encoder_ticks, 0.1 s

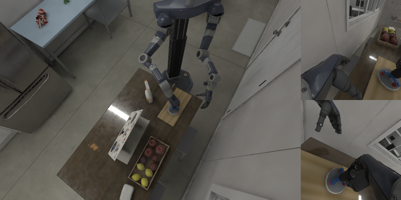R joints 47 68 -77 64 76 -55 -20, 636 -263 137, 1 0 -100, 86 51 1, 17, tips 11 25 124, 17 68 125, 7 45 63, -10 43 56, -22 42 51. L joints -28 50 28 54 4 -63 21, 663 -53 134, -6 -61 -79, -99 -8 14, 96, tips 15 12 123, 21 -106 124, 4 -106 125, -13 -107 122, -28 -104 102. Torso joints 737. Base. Camera 1100 -509 1425, -40 4 -92, 22 97 -6
2582,2823,1174,2779,2918,1418,1822,17,11,25,124,17,68,125,7,45,63,-10,43,56,-22,42,51,1724,2613,2365,2668,2095,1335,2291,96,15,12,123,21,-106,124,4,-106,125,-13,-107,122,-28,-104,102,737,0,0,2048

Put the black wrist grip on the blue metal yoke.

2589,2810,1127,2873,2664,1421,2269,2,19,59,111,21,34,111,7,45,63,-10,43,56,-21,41,51,1725,2615,2365,2665,2094,1335,2292,96,15,12,123,21,-106,124,4,-106,125,-13,-107,122,-28,-104,102,736,0,0,2048
